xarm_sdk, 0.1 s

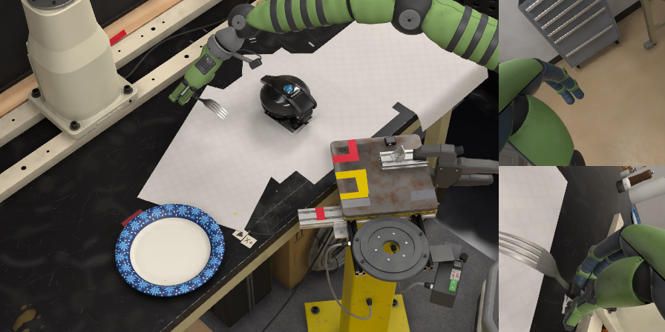R 527 -984 76, 5 -51 -86, 99 10 0, 25, tips 15 24 147, 23 63 144, 6 64 143. L 554 -39 352, 0 0 -100, -100 0 0, 118, tips 15 27 141, 23 -110 144, 6 -110 144. Camera 1355 166 1520, -41 -47 -78, -71 70 -5
right.set_servo_cartesian([526.6, -984.2, 75.9, -179.8, 30.9, 95.9])
right.set_gripper_position(180)
right.move_thumb(14.7, 23.8, 147.3)
right.move_index(22.7, 63.1, 143.6)
right.move_middle(5.7, 64.4, 143.4)
left.set_servo_cartesian([554.3, -38.8, 351.9, 179.9, 0.1, -90.1])
left.set_gripper_position(850)
left.move_thumb(15.1, 27.5, 140.9)
left.move_index(23.2, -110.2, 143.8)
left.move_middle(6.1, -110.3, 143.7)

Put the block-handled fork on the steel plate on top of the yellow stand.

right.set_servo_cartesian([525.3, -979.0, 80.8, -179.9, 30.6, 94.5])
right.set_gripper_position(72)
right.move_thumb(16.0, 34.9, 147.4)
right.move_index(21.7, 53.3, 140.4)
right.move_middle(6.3, 59.2, 141.4)
left.set_servo_cartesian([554.1, -38.5, 352.0, 180.0, 0.0, -90.1])
